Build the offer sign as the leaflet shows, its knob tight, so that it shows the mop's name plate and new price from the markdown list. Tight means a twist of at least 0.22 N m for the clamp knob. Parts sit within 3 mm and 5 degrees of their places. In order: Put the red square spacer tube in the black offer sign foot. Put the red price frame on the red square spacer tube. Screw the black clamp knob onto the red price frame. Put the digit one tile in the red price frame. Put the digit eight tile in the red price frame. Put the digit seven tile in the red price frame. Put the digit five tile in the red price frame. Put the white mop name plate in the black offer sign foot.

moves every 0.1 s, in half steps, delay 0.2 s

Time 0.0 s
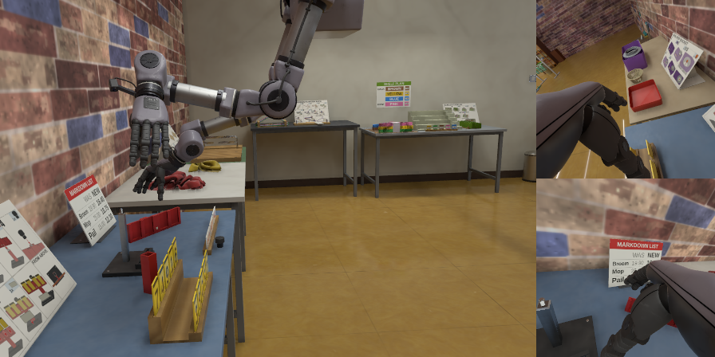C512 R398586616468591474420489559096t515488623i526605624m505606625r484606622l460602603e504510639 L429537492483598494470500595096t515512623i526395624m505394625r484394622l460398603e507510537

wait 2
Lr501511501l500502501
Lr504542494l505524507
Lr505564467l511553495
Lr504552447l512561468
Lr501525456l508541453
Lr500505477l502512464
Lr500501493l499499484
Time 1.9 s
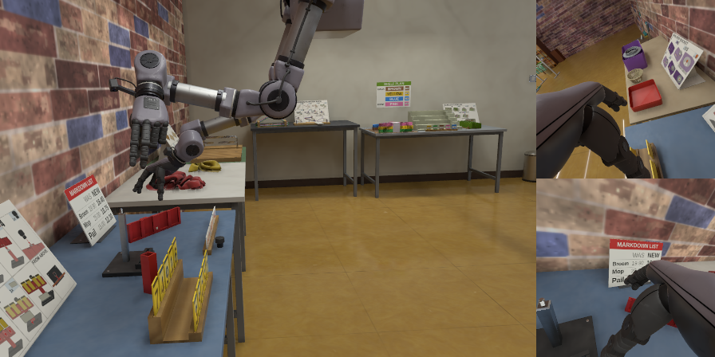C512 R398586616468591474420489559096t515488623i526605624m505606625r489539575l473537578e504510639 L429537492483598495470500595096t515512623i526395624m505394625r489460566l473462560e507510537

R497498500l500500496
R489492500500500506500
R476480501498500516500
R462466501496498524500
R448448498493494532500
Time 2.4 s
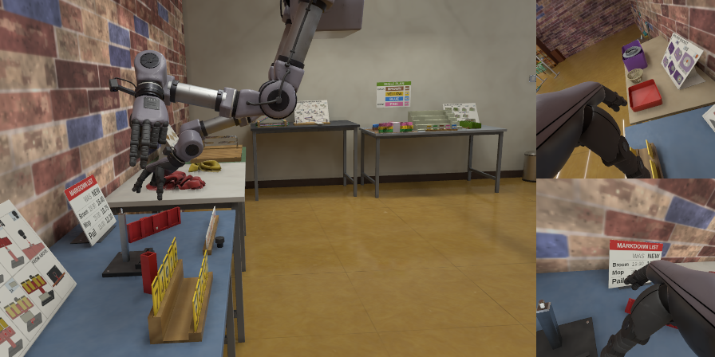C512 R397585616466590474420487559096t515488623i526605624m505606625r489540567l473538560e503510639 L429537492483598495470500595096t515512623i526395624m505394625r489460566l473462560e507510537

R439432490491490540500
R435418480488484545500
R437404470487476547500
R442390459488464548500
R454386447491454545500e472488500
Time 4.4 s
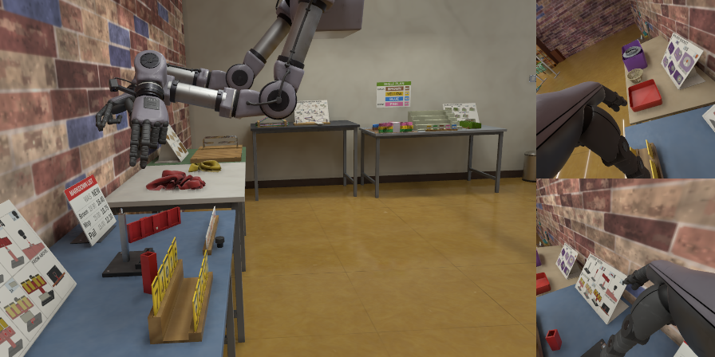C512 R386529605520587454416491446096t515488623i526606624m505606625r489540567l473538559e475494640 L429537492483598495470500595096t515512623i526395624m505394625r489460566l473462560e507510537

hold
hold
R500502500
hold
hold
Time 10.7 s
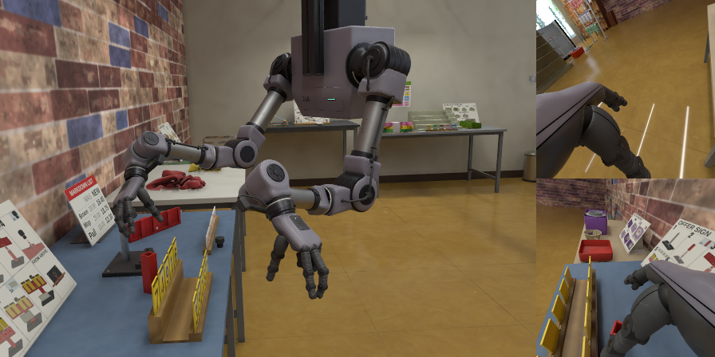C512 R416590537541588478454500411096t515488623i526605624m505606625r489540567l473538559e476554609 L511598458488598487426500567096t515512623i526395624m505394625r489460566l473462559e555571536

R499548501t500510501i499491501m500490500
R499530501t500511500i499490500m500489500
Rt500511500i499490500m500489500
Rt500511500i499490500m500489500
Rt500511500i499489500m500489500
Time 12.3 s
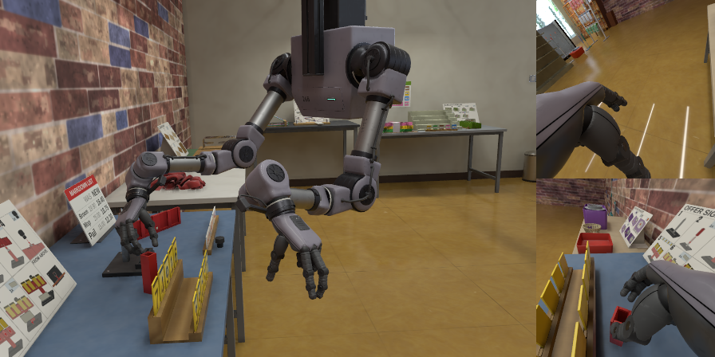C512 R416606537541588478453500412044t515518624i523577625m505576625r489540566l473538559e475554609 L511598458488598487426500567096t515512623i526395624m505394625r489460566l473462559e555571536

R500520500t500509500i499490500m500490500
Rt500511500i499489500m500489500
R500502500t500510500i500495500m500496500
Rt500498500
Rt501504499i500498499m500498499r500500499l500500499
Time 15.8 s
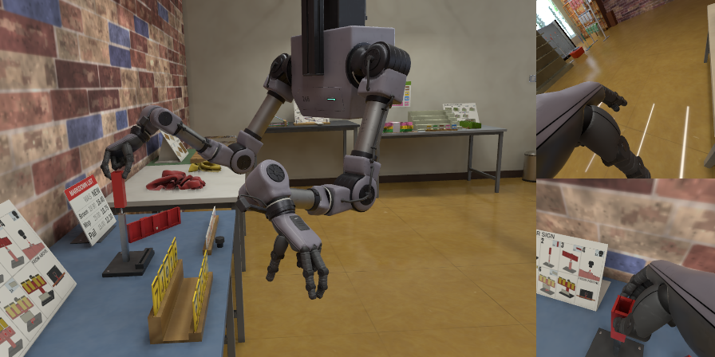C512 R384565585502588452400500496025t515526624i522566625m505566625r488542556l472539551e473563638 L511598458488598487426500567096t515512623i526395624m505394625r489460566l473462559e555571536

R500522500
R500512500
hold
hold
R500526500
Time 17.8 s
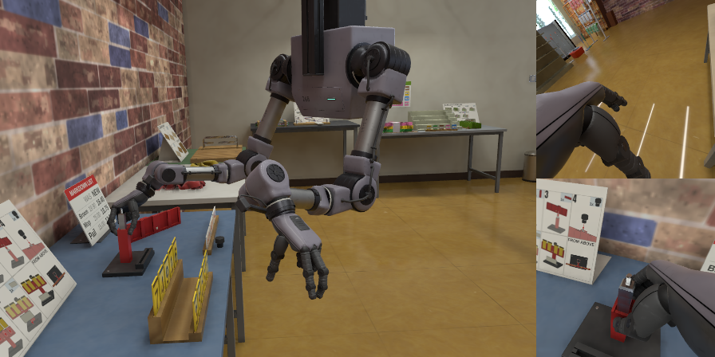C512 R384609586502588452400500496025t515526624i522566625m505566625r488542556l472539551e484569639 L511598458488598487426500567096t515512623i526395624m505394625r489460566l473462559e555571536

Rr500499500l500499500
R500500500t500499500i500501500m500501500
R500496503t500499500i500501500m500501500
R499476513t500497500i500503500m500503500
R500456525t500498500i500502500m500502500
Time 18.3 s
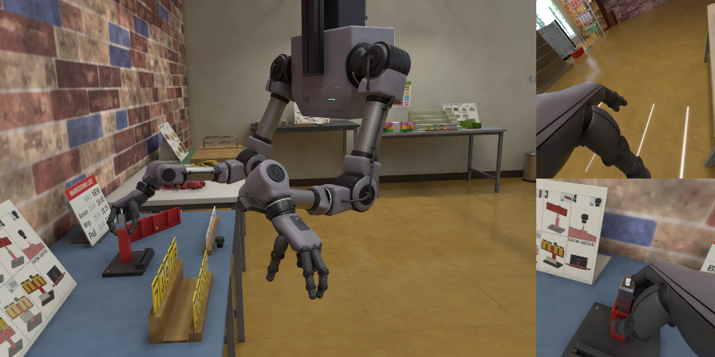C512 R384609586502588452400500496030t515523624i522568625m505568625r488542556l473539551e484569640 L511598458488598487426500567096t515512623i526395624m505394625r489460566l473462559e555571536

R498452538500504500500t500495500i501506500m500505500r500499502l500500502
R498460549500508500500t500493500i501508500m500508500r500499505l500499505
R497474579501514499500t500490500i501511500m500511500r500498506
R496488610501522499500t500489500i501511500m500512500r500499506l500499505
R498502626503526500500t500488500i501511500m500512500r500500505l500499504
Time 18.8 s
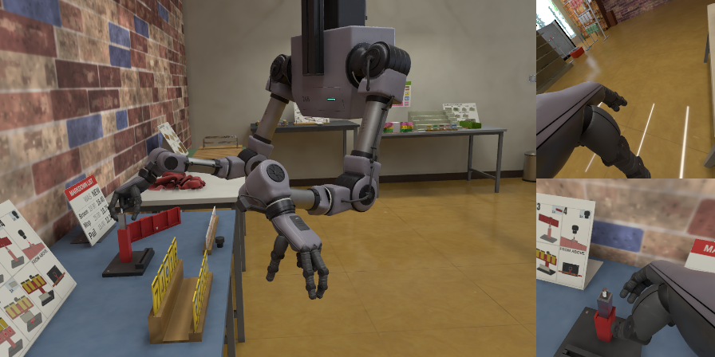C512 R383598599499588453400500502046t515516624i523577625m505577625r489540561l473538555e484569652 L511598458488598487426500567096t515512623i526395624m505394625r489460566l473462559e555571536

R498508629503526500500t500488500i501511500m500511500
R496512630503528500500t500488500i501511500m500511500r500500502
R495514631503528500500t500488500i501511500m500511500
R496518630503526497500t500490500m500510500
R496520627503526497500t500495500i501506500
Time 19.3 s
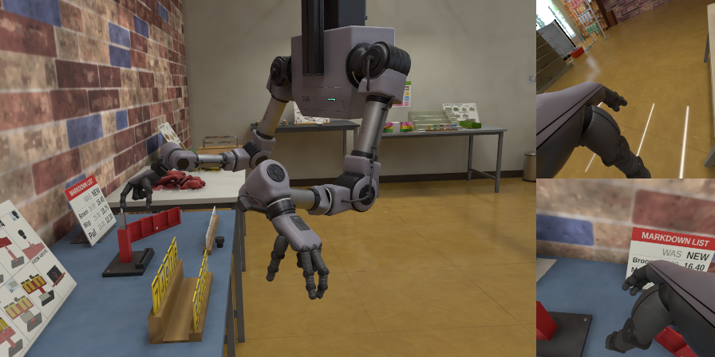C512 R382600631488589456403499525079t515500624i525593625m505593625r489540566l473537559e487566675 L511598458488598487426500567096t515512623i526395624m505394625r489460566l473462559e555571536

R496524627503528500500i500504500
R498530620503528500500
R498534595504524499500
R497532562503516500500
R498520527500508500500
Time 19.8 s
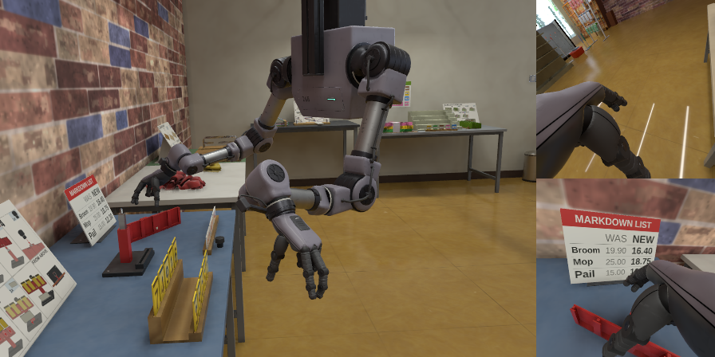C512 R381608667479591463414500550094t515493624i526602625m505601625r489540566l473537559e490553700 L511598458488598487426500567096t515512623i526395624m505394625r489460566l473462559e555571536

R500508508
hold
hold
R501526499
R501550499
R503562497
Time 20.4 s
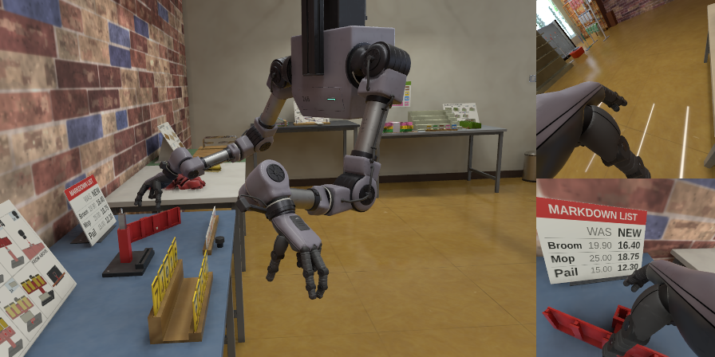C512 R381610671477590464415500553094t515493624i526601625m505601625r489540566l473537559e490553700 L511598458488598487426500567096t515512623i526395624m505394625r489460566l473462559e555571536

R501558499t500502500i500498500m500498500
R500546500t500506500i499495500m500494500
R500534500t500509500i499492500m500491500
R499518501t500510500i499490500m500489500
Rt500506500i499490500m500495500
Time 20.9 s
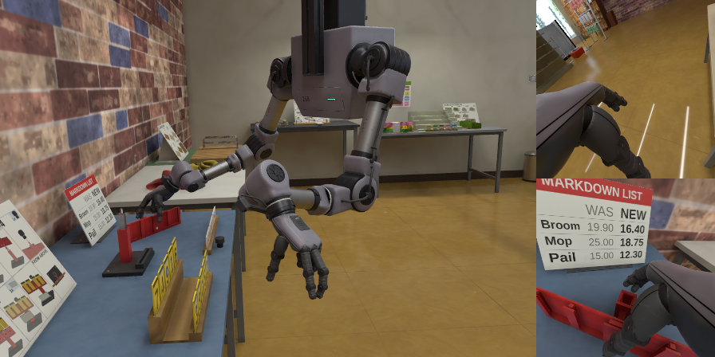C512 R381625670478590464415500553089t515495624i525599626m505599625r489540566l473537559e491560690 L511598458488598487426500567096t515512623i526395624m505394625r489460566l473462559e555571536

Rt500505500i500496500m500499500
Rt500506500i500499500m500498500
Rt501516500i500495500m500492499r500500498l500501498
Rt502526499i499489501m500487499r500500497l500500497
Rt502528498i499487500m500486498
Rt502528497i499485500m500484498r500500497l500500498
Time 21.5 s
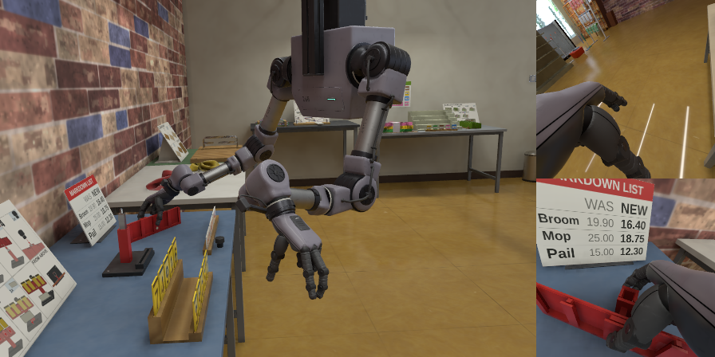C512 R381627670477591464415500553073t515504624i525591625m505591625r489540565l473538558e490561688 L511598458488598487426500567096t515512623i526395624m505394625r489460566l473462559e555571536

Rr500500497l500500498
Rl500500498
Rt502527498i499486500m500485499r500500497l500500498
Rt502525498i499487500m500486499l500501498
R500488500t502523499i499488500m500487499r500501497l500501498
R500468500t502522499i499489500m500488499l500501498
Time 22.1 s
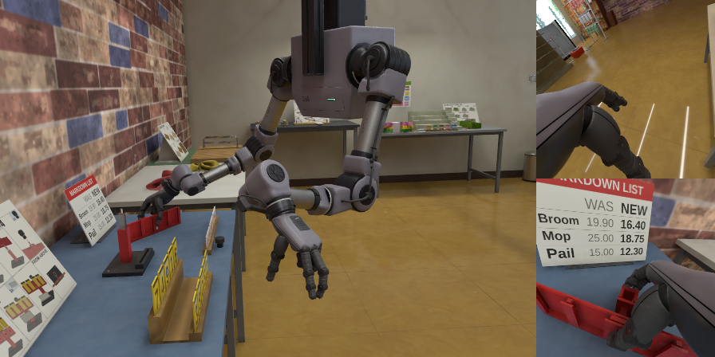C512 R381627670477591464415500553071t514505624i524590625m505591625r489540559l473537554e490561688 L511598458488598487426500567096t515512623i526395624m505394625r489460566l473462559e555571536

R500446497501498499500r500501498
R500430486501494499500t502522499r500501499l500501499
R503420463500486500500r500501499l500501499
R505414436500478500500
R506412415500472500500t502523499r500501499l500501499
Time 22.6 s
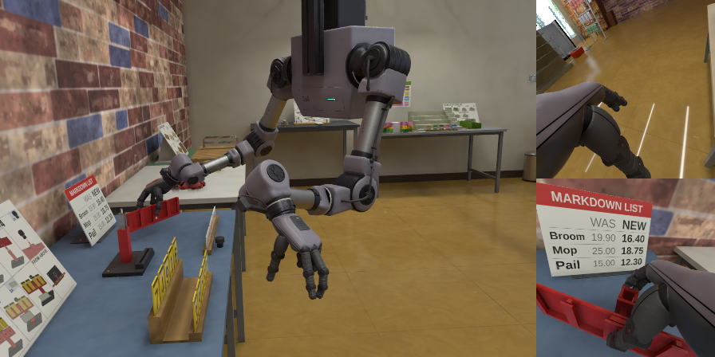C512 R381612667479591464413500549072t514504624i524590625m505590625r488542556l472539552e491555697 L511598458488598487426500567096t515512623i526395624m505394625r489460566l473462559e555571536

R508418405500472500500
R509424398499470499500
R509432395499470499500t503524498i499489500m500487498
R508434391500472500500
R509436390499472499500
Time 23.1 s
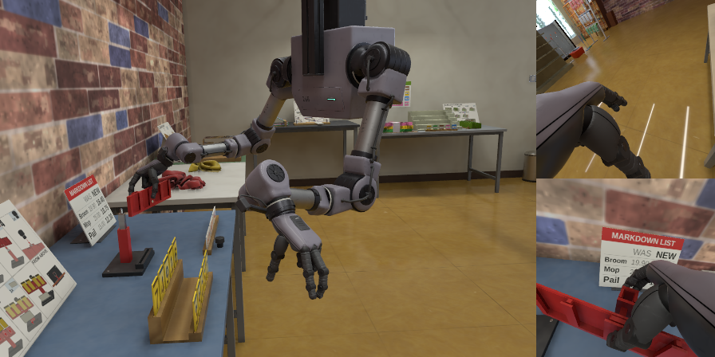C512 R384591641489591460403499525072t514504624i524590625m505590625r488543556l472540551e486555694 L511598458488598487426500567096t515512623i526395624m505394625r489460566l473462559e555571536

R511440388499474499500
R509446390500476500500
R509452384500478500500t501523499m500488499
R511458383499482499500
R511470386499486499500t501521499i499490500m500489499
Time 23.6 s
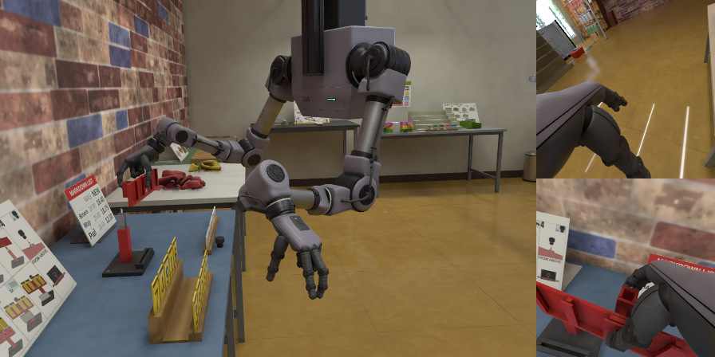C512 R387576611499591458400499502071t515504624i524590625m505590625r488543556l472540551e479565666 L511598458488598487426500567096t515512623i526395624m505394625r489460566l473462559e555571536

R511488397500492500500
R509508421
R506528452
R503530477
R500514494
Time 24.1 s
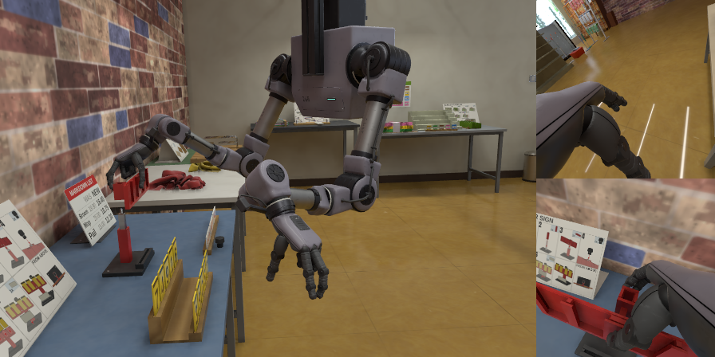C512 R390574587502591458400500495072t515504624i524590625m505590625r488543556l472540551e480567639 L511598458488598487426500567096t515512623i526395624m505394625r489460566l473462559e555571536

hold
R499500501
hold
hold
R501516501
R501534501
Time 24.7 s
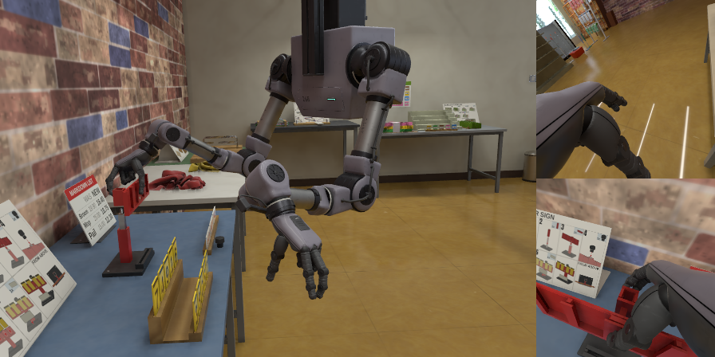C512 R390577586502591458400500495072t515504624i524590625m505590625r488543556l472540551e482567636 L511598458488598487426500567096t515512623i526395624m505394625r489460566l473462559e555571536

R501536501
R500526500
R499524499
R500526500
R501538501
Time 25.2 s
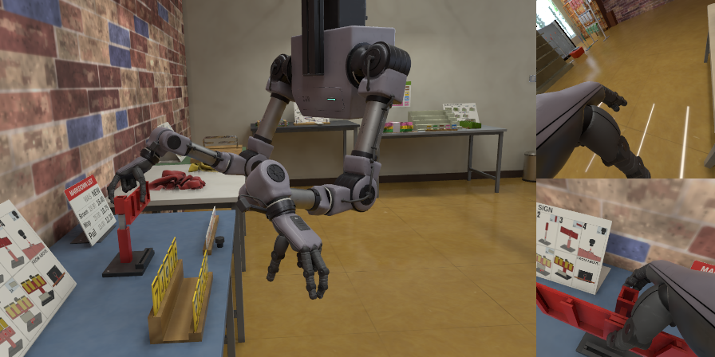C512 R390584586502591458400500495072t515504624i524590625m505590625r488543556l472540551e484569637 L511598458488598487426500567096t515512623i526395624m505394625r489460566l473462559e555571536

R500548500
R500542500
R500528500
R500516500
hold
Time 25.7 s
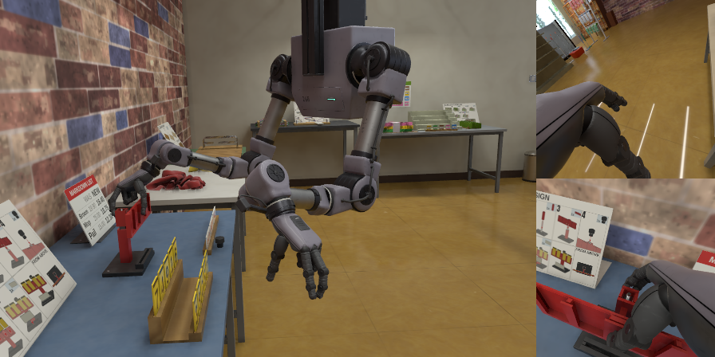C512 R390594586502591458400500495072t515504624i524590625m505590625r488543556l472540551e487570638 L511598458488598487426500567096t515512623i526395624m505394625r489460566l473462559e555571536

hold
Rt501511500i500495500m500494499
R500500500t499500500i500500501m500499500
Rt500499500i500501500m500501500
hold
Rt500499500i500501500m500501500
R500496503i500501500m500501500
R500476511t500495500i500505500m500505500r500500501
R500452523t501503500i500499500m500499500r500497511l501497509
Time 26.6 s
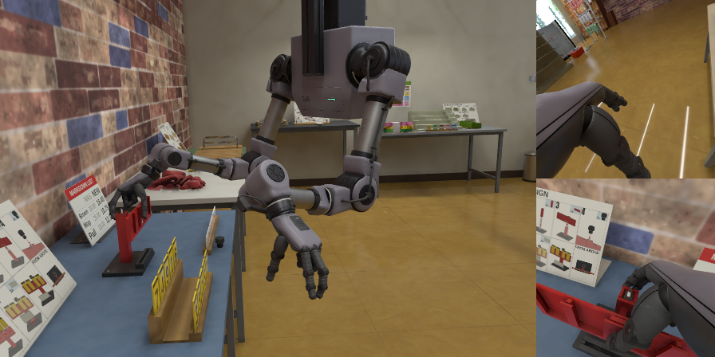C512 R390596586502591458400500495076t514502624i525592625m505592625r488543556l472540551e487570638 L511598458488598487426500567096t515512623i526395624m505394625r489460566l473462559e555571536

R500438528t501508500i499494500m500494500
R503434531501496501500t501513500i499489500m500489500
R521432538506482500500t500513500i499489500m500488500
R546434547511466500500t500505500i499489500m500489500
R579456554517450503500t500504500i500495500m500495500
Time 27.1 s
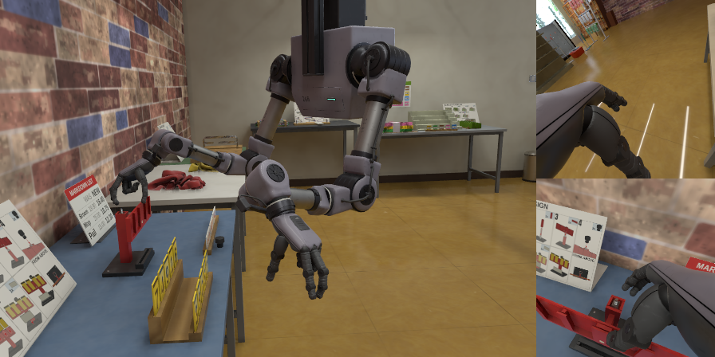C512 R390583591501591458400499495067t515507624i524588626m505588625r489540566l473537559e484569644 L511598458488598487426500567096t515512623i526395624m505394625r489460566l473462559e555571536

R604486554520440506500t500498500i500499500m500499500
R616518549518436507500t500510499i500497499m500496499r500501498l500501499
R617542545517436509500t500500501i500498500m500498500r500501500l500501500
R614560542515438510500t500501500i500499500m500499500
R609572536513442510500t500498500i500500501r500500501
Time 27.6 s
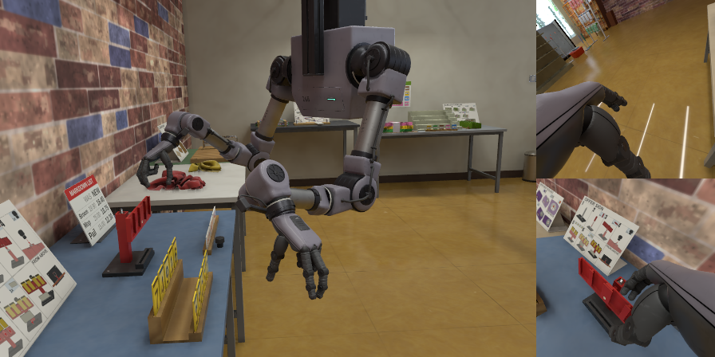C512 R412576606511597476413498451050t515514624i523579625m505579625r489540566l473537559e487567671 L511598458488598487426500567096t515512623i526395624m505394625r489460566l473462559e555571536

R602582532511444511500
R599592532510446513500t500501500i500499500
R589598530508452511500
R580600527506456511500m500499500
R558586519503466509500
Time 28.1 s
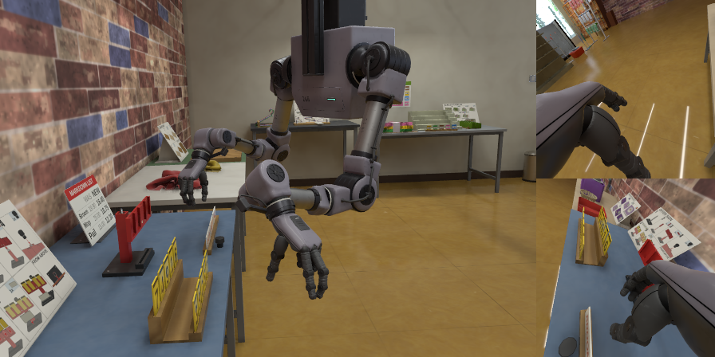C512 R441596616507600495451499413047t515516624i523578626m505578625r489540566l473538560e508563693 L511598458488598487426500567096t515512623i526395624m505394625r489460566l473462559e555571536

R537568512501476507500
R516536504501486504500
R504510501
hold
hold
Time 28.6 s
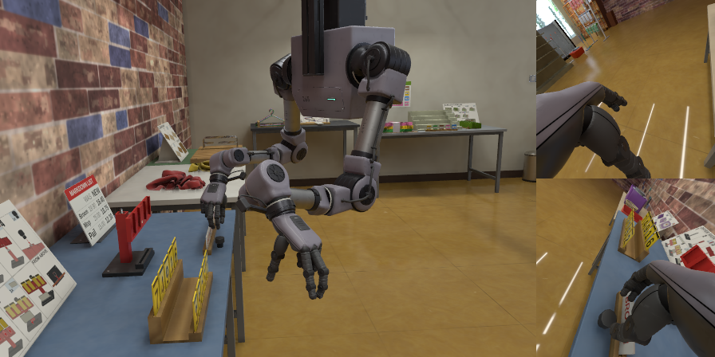C512 R455616621500600499477499403046t515516624i523577625m505577625r489540566l473538560e524564692 L511598458488598487426500567096t515512623i526395624m505394625r489460566l473462559e555571536

R500522500
R500542500501502499500
R501550499
R500548500t500501500i500498500m500499500
R500538500t500505500i499495500m500495500
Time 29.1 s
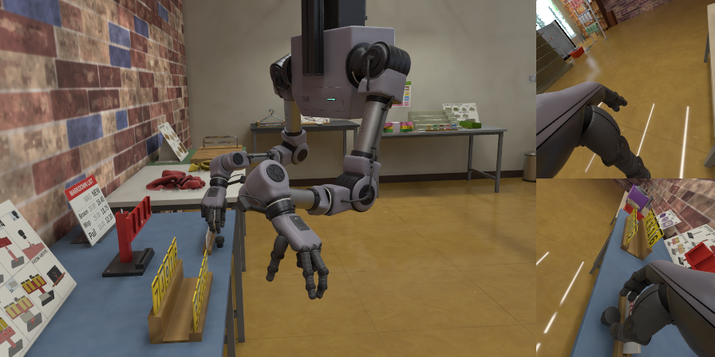C512 R455620621500600500477500403046t515516624i523577625m505577625r489540566l473538560e525565690 L511598458488598487426500567096t515512623i526395624m505394625r489460566l473462559e555571536

R500526500t500508500i499491500m500492500
R500514500t500511500i499489500m500489500
Rt500511500i499494500m500490500
Rt500503500i499494500m500495500
Rt500502499i500497499m500499499
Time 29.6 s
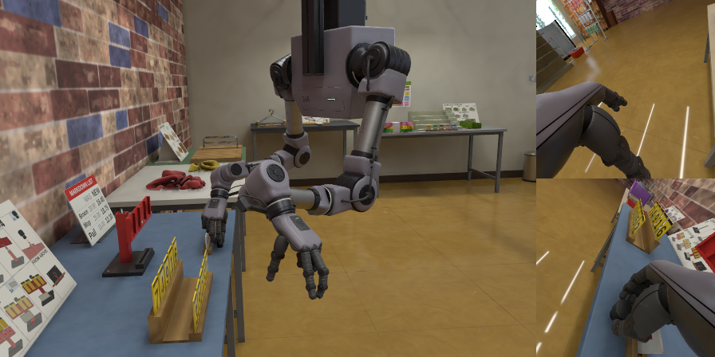C512 R455629621500600500477500403031t515523624i522569626m505569625r489540566l473538560e526567685 L511598458488598487426500567096t515512623i526395624m505394625r489460566l473462559e555571536

R500502500500500500500t501508497i500495498m500497498r500500498l500500498
Rt501515496i500494498m500495498r500500497
Rm500495498l500500497
Ri499492498m500494498r500500497
Rt501511497i499493498m500495498r500500497l500500498
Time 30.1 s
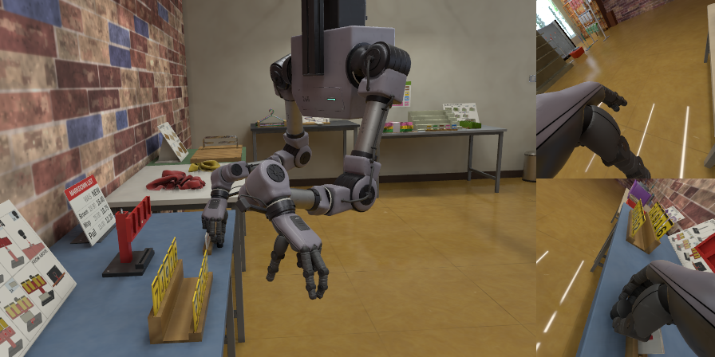C512 R455630621500600500477500403027t515525624i522566625m505567625r489540564l473538558e527567685 L511598458488598487426500567096t515512623i526395624m505394625r489460566l473462559e555571536

Rt501509499i500494499l500500498
R500496500t501509498m500496499r500500497l500500498
R500472500l500500498
R497444497r500501497l500501498
R490416487
R482396470r500501498l500501498
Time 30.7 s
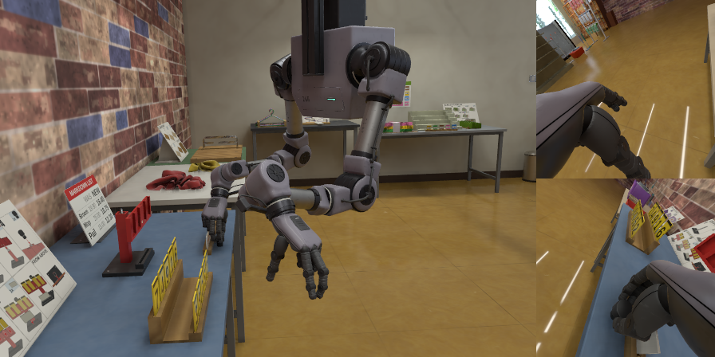C512 R455625621500600500477500403027t515525624i522566626m505567625r489540559l473538554e526566687 L511598458488598487426500567096t515512623i526395624m505394625r489460566l473462559e555571536

R468390450
R454394436500502500500t502512497i499493498m500495498r500501498l500501498
R440402427t502513497m500494498
R427412423t502514497i499492498r500501499
R413422426t501512497i499494498m500495498
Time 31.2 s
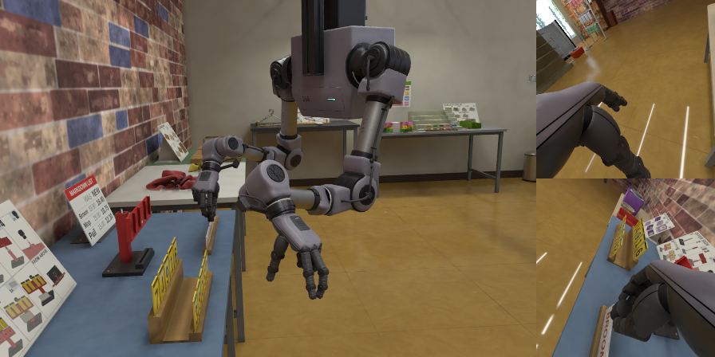C512 R448600611500600500476500403027t515525624i522566626m505567625r488542557l472539552e516570680 L511598458488598487426500567096t515512623i526395624m505394625r489460566l473462559e555571536

R403428430500502500500t501509498i500495499m500496499
R396440440t501511497i500494498m500495498
R387448446500502500500t501512497i499493498
R380458458t501514497i499492498m500494498
R373470468
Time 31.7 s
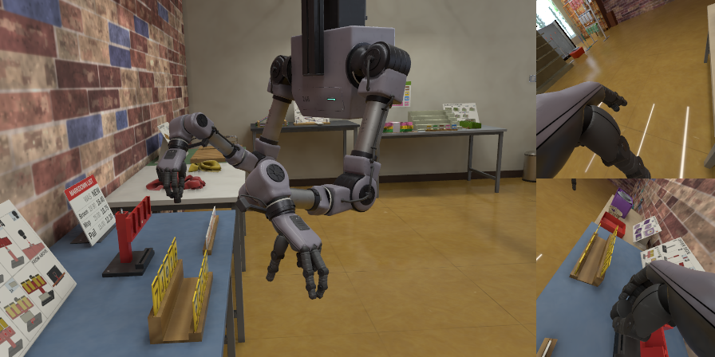C512 R424580592500600500475500403027t515525624i522566626m505567625r488543556l472540551e489571649 L511598458488598487426500567096t515512623i526395624m505394625r489460566l473462559e555571536

R374490484
R384510496500502503500
R418532502
R455544505500502503500
R484534504
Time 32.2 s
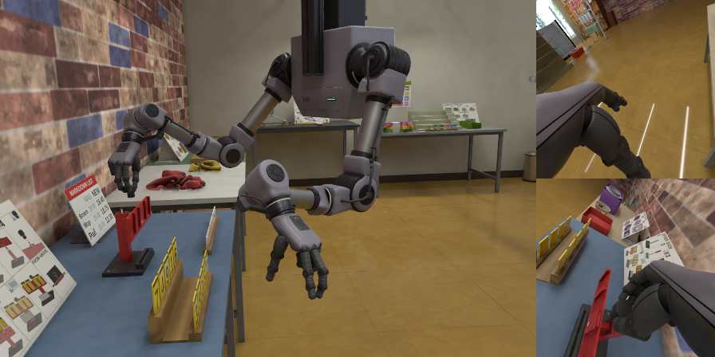C512 R391574585501600500474501403027t515525624i522566625m505567625r488543556l472540551e463555636 L510598458488598487426500567096t515512623i526395624m505394625r489460566l473462559e555571536

hold
R499504501t502511497i500493498
Rt501509498i500495499m500496499
R500502500
R501510501499502501500
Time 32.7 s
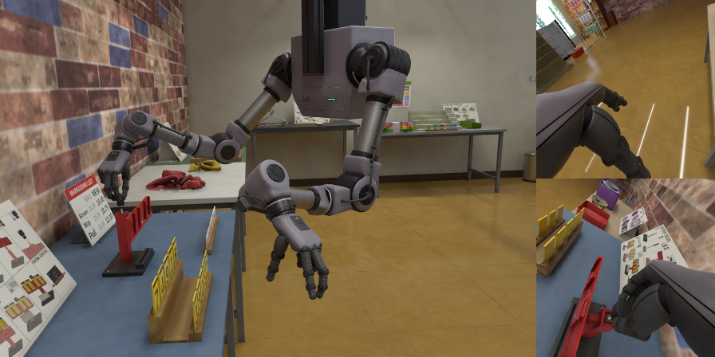C512 R385580585500600500474501404027t515525624i522566625m505567625r488543556l472540551e461553635 L511598458488598487426500567096t515512623i526395624m505394625r489460566l473462559e555571536

R500520503497504500500
R500524503
R500522500
hold
R500504500
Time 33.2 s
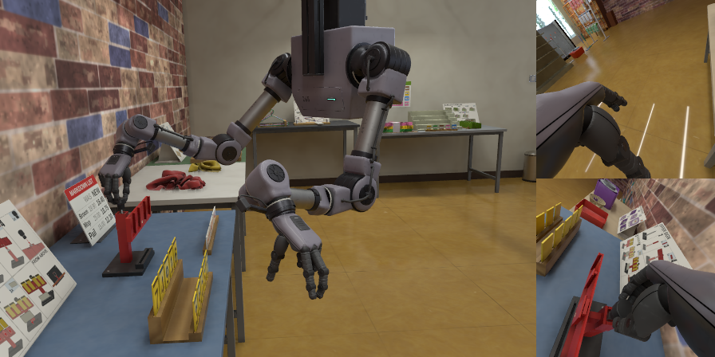C512 R384584585500600499472499404027t515525624i522567626m505567625r488543556l472540551e462554636 L511598458488598487426500567096t515512623i526395624m505394625r489460566l473462559e555571536

hold
hold
R500502500500538500500t501512497i499493498m500494498
R500502500500574500500t501514497i499492498
R500502500501592501500
R499502499501588501500t501510498i500494499m500495498
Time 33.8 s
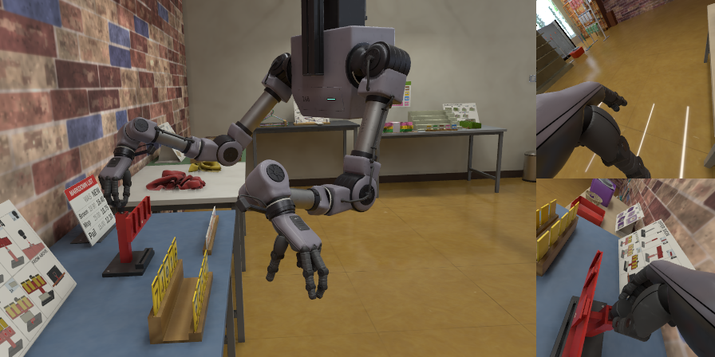C512 R384585585500600499462499408027t515525624i522566626m505567625r488543556l472540551e464556636 L510598458488598487426500567096t515512623i526395624m505394625r489460566l473462559e555571536

R500500500501556501500t501503499i500498499m500498499
R500500500500522500500t501500500i500501500m500501500
Rt501499500i500501500
R499500499t501499500i500501500m500501500
R487506493501500501500i500501500m500501500
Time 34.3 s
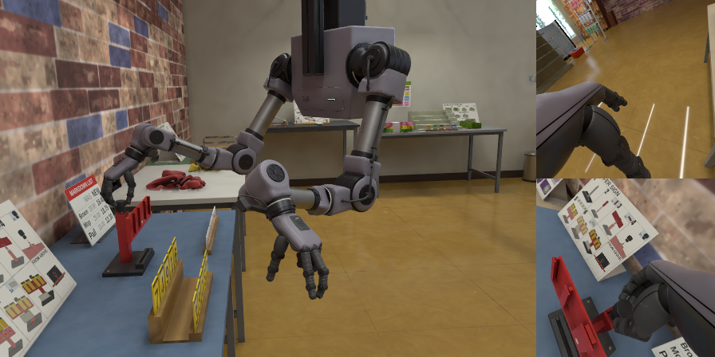C512 R384585585500600499417499444028t515524624i522567625m505568625r488543556l472540551e475562629 L511598458488598487426500567096t515512623i526395624m505394625r489460566l473462559e555571536

R477510486t500497500i500503500m500503500
R479508476501500499500t500495500i501508500m500507500r500499503l500499502
R483508469t500496499i501511500m500510500r500498506l501498505
R485506467t501500500i501510500m500509500r500498508l501498506
R485504473t502507500l500499505
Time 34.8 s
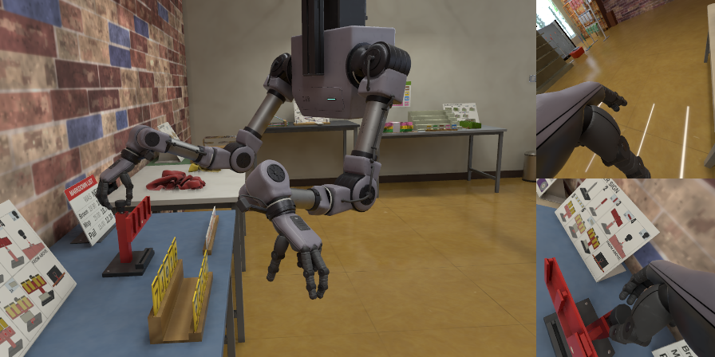C512 R381586583500600500417501445046t514510625i523571626m505571625r488542556l472540551e472559626 L511598458488598487426500567096t515512623i526395624m505394625r489460566l473462559e555571536

R477502483t500511500i500502500r500499504l500500504
R472500494t499513500
R472500505t496515500r500500502
R472500517t495514500
R479500527t493508499
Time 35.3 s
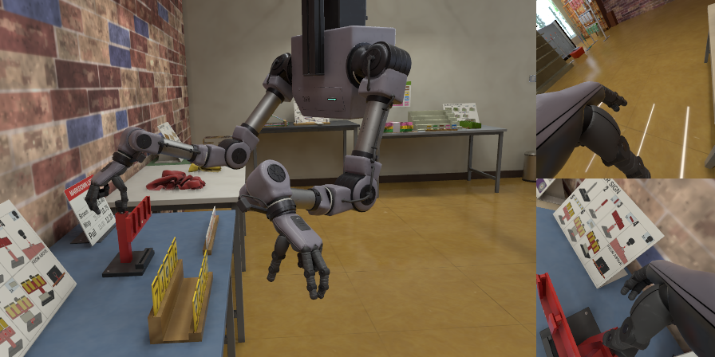C512 R377587576501600500416501445058t521508624i524580626m505580625r489540565l473538559e468555621 L511598458488598487426500567096t515512623i526395624m505394625r489460566l473462559e555571536

R490502532t491502499
R504504533t490495500
R515506530t492489501
R524508519500498500500t495485502
R528510509t498482502
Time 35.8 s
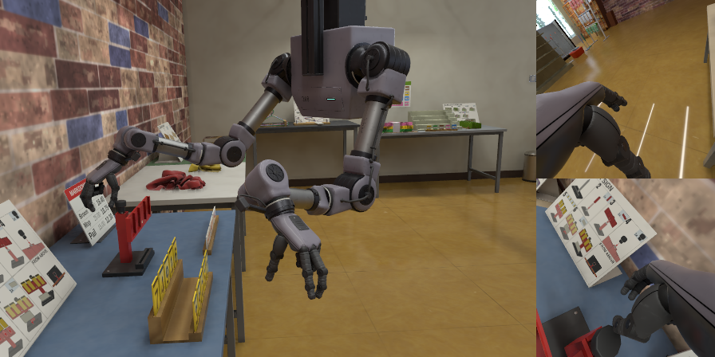C512 R373586581500600500416500445039t515527622i524580626m505580625r489540566l473538559e466555624 L510598458488598487426500567096t515512623i526395624m505394625r489460566l473462559e555571536

R531508497t500484501
R527506487t503487500
R519504479t505492500
R510502473t508498500
R499500473t510503501
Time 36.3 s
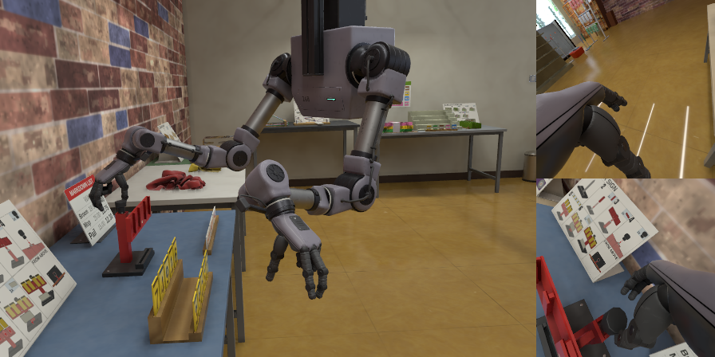C512 R379587583500600501417500444058t505507623i524580626m505580625r489540566l473538559e471559626 L511598458488598487426500567096t515512623i526395624m505394625r489460566l473462559e555571536

R490500473t511507501
R479500479t509511501
R473500490t505515500
R473500504t500516500
R474500514t499515500
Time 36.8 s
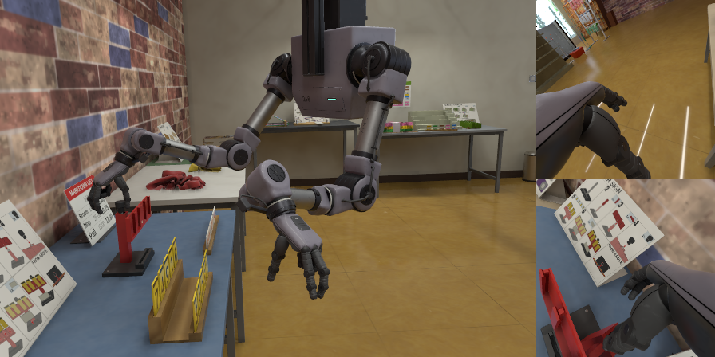C512 R379587577501600500417501445066t519500624i524580626m505580625r489540566l473538559e470556621 L511598458488598487426500567096t515512623i526395624m505394625r489460566l473462559e555571536

R479500524t496511500
R488500531t493505500
R500502534t491499500
R511506531t490492501
R524510524t489485501
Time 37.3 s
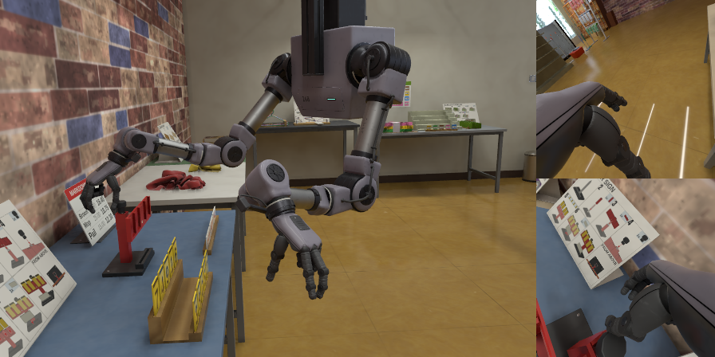C512 R373586579500600500416500445042t526524623i524580626m505580625r489540566l473538559e466554623 L510597458488598487426500567096t515512623i526395624m505394625r489460566l473462559e555571536

R532512516t490480502
R535514502t493475502
R534514489t497474501
R526508478t505481500
R510502473t508490500
